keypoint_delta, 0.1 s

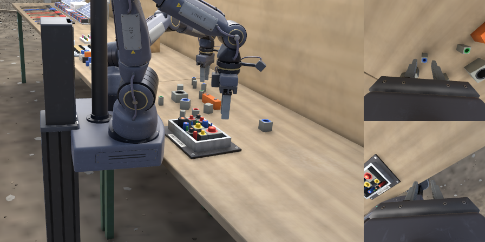R 145 451 1281, 0 100 0, -3 0 -100, 33. L 140 618 2234, 0 100 0, -45 0 -89, 37. Base. Camera 1534, 2 35 94, 100 -5 0

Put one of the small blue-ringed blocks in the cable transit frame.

R500500500 L499514499501500500501500500 B500500500
